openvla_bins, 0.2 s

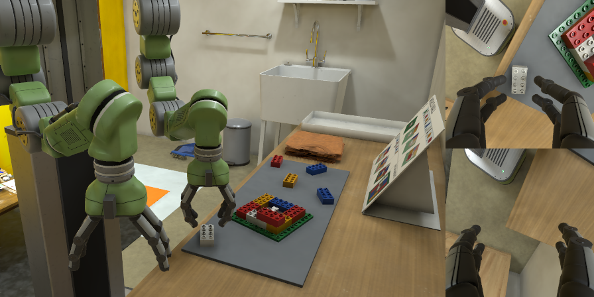R -170 182 668, -2 94 35, 100 1 2, 126, tips 18 -74 147, 18 74 147, -18 74 147, -18 -74 147. L -34 159 914, -2 94 35, 100 -1 7, 45, tips 18 31 146, 18 -30 146, -18 -31 146, -18 31 146. Base. Camera 1333, 2 -94 -35

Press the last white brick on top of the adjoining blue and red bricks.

128 128 128 128 128 128 255 128 128 128 128 128 128 128 128 128 128 128 128 126 131 129 128 132 129 92 128 128 128 128 128 128 128 128 128 128 128 128 128 128 128
